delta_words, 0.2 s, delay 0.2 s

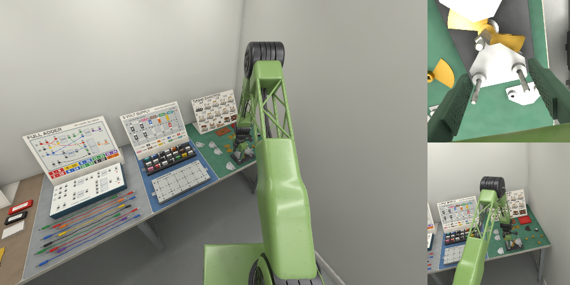R 178 863 784, 0 100 0, 48 0 -88, 76. Base. Head -1 44. Camera 919, 0 69 72, 100 0 0

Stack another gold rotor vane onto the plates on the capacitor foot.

R up 36 near 1 E499500
